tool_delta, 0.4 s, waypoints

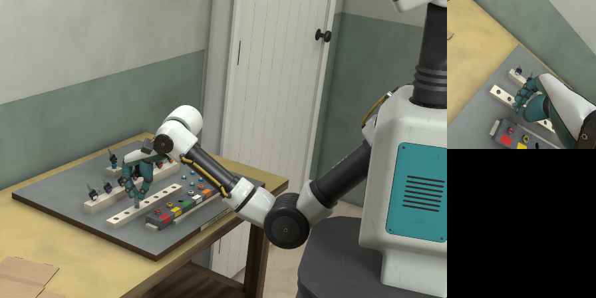R -143 679 1359, 0 100 0, -86 0 52, 6, tips 15 36 125, 24 56 125, 7 57 126, -10 41 59, -22 41 53. Base. Camera 773, 3 38 93, 100 -9 0

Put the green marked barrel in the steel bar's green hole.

R415460500501500496494t500506498i499496499m500497499r500500500l500500500 B500500500
